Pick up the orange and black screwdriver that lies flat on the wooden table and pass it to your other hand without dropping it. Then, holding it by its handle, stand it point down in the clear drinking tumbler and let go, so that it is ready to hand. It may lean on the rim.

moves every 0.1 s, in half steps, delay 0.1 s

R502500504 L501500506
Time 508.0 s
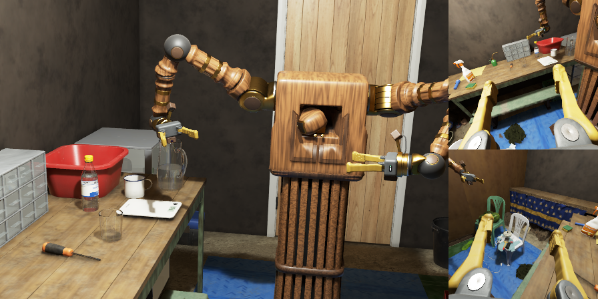C514 R464603697544507410411515457100e459530732 L590601629407507535535496594100e679549661

R500506504 L502506504
R500516504e504510489 L502514504e477532485
R500530504e504526489 L502530504e477548485
R500544504e504540489 L502544504e477562485
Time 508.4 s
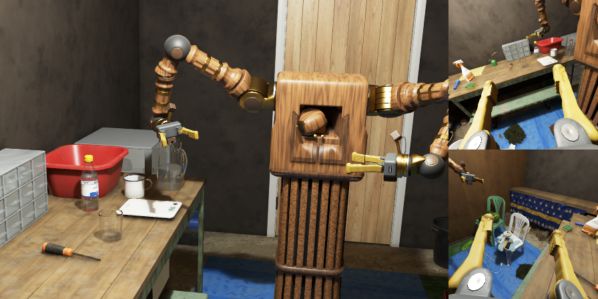C514 R464604697544507410411515457100e459531732 L590602629407507535535496594100e679550661

R502556504e501552493 L501556502e476572483
R502562504e499556494 L501562502e475576481
R500560504e501554493 L500558504e476574483
R499558503e502552490 L500556504e477572485
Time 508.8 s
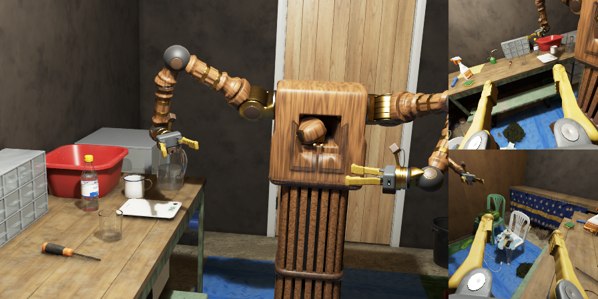C514 R465614697544507410411515457100e459539732 L590612629407507535535496594100e679559660

R500552504e504548489 L500550504e478568486
R500552504e504548489 L502550504e478568486
R500550504e505546491 L502550504e478566486
R500552504e505548491 L502550504e478568486
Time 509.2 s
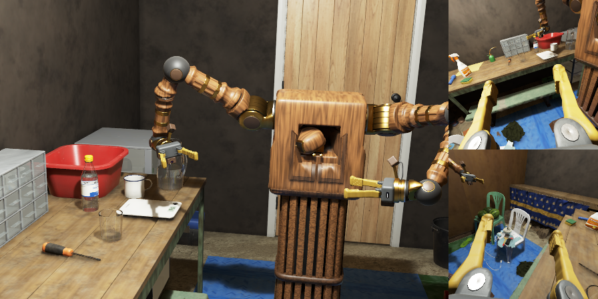C514 R464623697544507410411515457100e459549732 L590621629407507535535496594100e679568660

R502552504e505548491 L500552504e478570486
R502556504e502552490 L500554504e479572486
R502552504e502548490 L502552504e479568486
R500548504e504544489 L502546504e479564486
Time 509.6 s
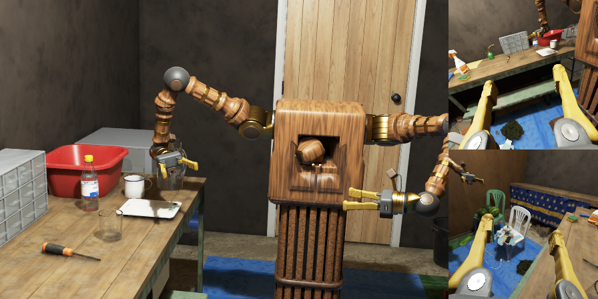C514 R465633697544507410411515457100e459558732 L590630629407507535535496594100e678577660

R500544504e506542490 L502544504e478560486
R500538504e510538488 L502538504e481558489
R501528502e510526488 L500526504e481548489
R501514502
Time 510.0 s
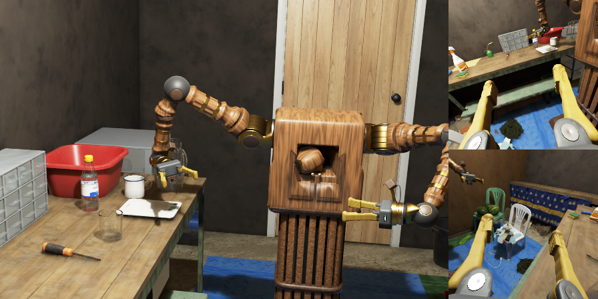C514 R464640697544507410411515457100e459566732 L590638629407507535535496594100e678585660

hold
L502502504
hold
hold
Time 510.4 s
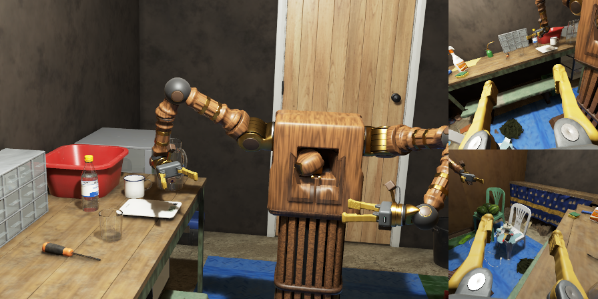C514 R465641697544507410411515457100e460567732 L590638629407507535535496594100e679587661

R500502504
hold
hold
hold
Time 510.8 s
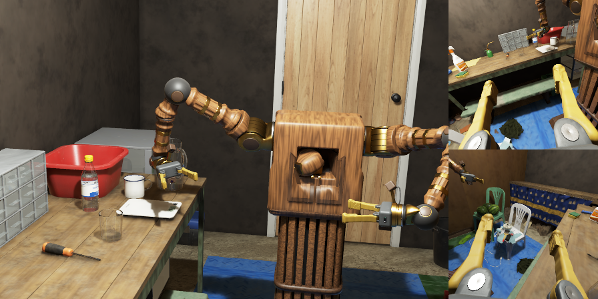C514 R464641697544507410411515457100e460567732 L591638629407507535535496594100e679587661

hold
hold
hold
R499488503503508496500
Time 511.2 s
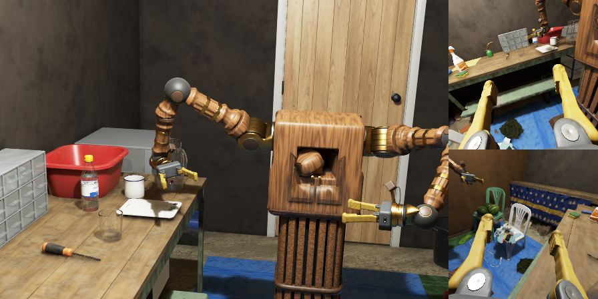C514 R464641697544507410411515457100e460567732 L591638629407507535535496594100e679587661

R496474500505516493500
R489454496510526488500
R479444490513534487460
R465446479514538484460
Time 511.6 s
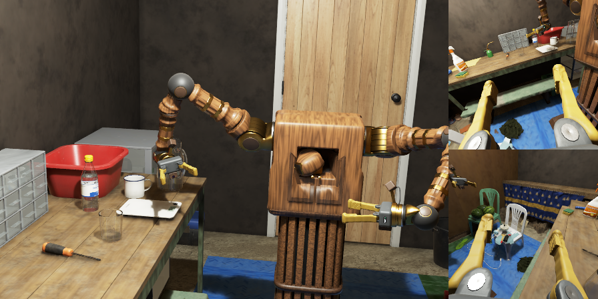C514 R463635696534509407408520468100e463563731 L590638629407507535535496594100e679587661

R452456470514540484460
R441474462514542482460
R435488459514542482478
R433502459514542482500e540482455
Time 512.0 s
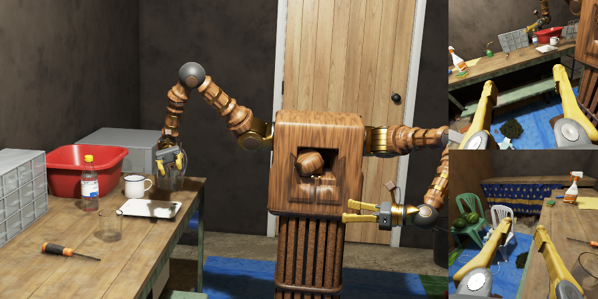C514 R456628691515515402405530490041e472553727 L591638629407507535535496594100e679587661

R433512459516542483500
R433520459516544483500
R433526459516544483500
R436530460516544483500
